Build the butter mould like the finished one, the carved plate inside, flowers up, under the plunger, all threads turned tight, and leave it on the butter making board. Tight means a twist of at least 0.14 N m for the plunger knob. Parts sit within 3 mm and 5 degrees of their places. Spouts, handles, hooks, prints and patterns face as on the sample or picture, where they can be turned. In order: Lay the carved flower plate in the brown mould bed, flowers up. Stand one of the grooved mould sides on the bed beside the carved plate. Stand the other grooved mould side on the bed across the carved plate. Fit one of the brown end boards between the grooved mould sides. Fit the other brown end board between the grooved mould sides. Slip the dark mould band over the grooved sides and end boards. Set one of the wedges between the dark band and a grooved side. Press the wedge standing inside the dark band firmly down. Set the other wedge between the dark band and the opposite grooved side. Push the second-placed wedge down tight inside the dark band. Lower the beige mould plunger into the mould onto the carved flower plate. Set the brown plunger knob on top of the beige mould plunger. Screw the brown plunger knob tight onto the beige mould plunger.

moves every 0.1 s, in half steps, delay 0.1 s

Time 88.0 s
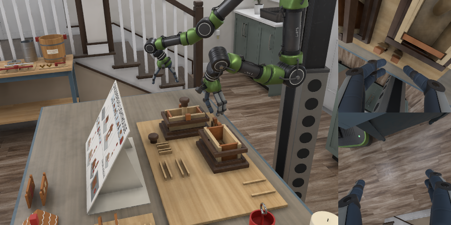C527 R492680726500600500400500499126t500425646i512574647m488574647e553596702 L547654558515598486446520582036t500527645i512474647m488473647e627621576

L502524496506500500500
L503530497
L502528499503500500500
L502520499
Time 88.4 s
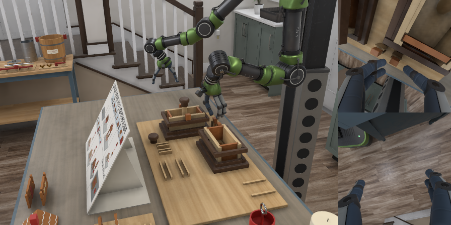C527 R492680726500600500400500499126t500425646i512574647m488574647e553596702 L547657558515598489445517582036t500527645i512474647m488473647e627621576

hold
hold
hold
hold
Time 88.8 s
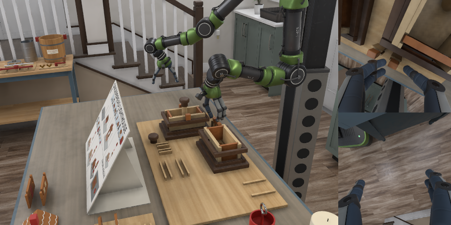C527 R492680726500600500400500499126t500425646i512574647m488574647e553596702 L547660558515598490445517582036t500527645i512474647m488473647e628621576

L503502500t500495500i500505500m500506500
hold
L502502499t500495500i500505500m500506500
L502502499t500495500i500505500m500506500
L502502499t500495500i500505500m500506500
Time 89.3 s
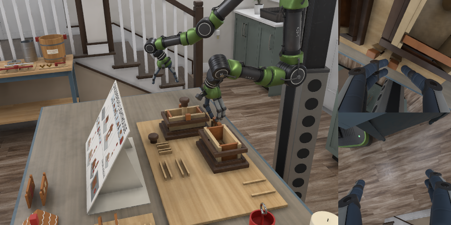C527 R492680726500600500400500499126t500425646i512574647m488574647e553596702 L547660558515598490445517582026t500522645i512479647m488480647e628621576

L502504499t500495500i500506500m500506500
Lt500495500i500506500m500506500
Lt500495500i500506500m500506500
L503490500t500501500i500501500m500506500
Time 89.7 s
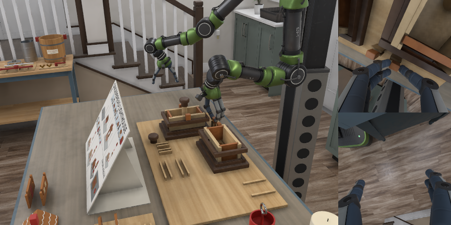C527 R492680726500600500400500499126t500425646i512574647m488574647e553596702 L547660558515598490445517582014t500516646i512484647m488487647e628621576

L503480500m500506500
L503468500m500506500
L502460499t500493498i500506498m500504498
L502454499t500481492i500515494m500511494
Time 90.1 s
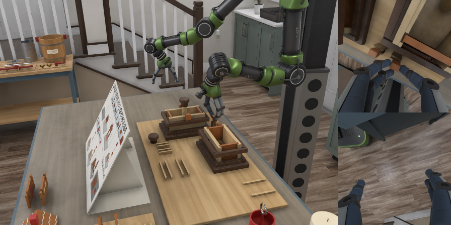C527 R492680726500600500400500499126t500425646i512574647m488574647e553596702 L547657558515598490445517582012t500518646i512484647m488493647e627621576

L502452499t500472485i500523489m500518489
L503452500t500473484i500527486m500518489
L503458500t500476487i500531485m500511494
L503470500t500479489m500509495
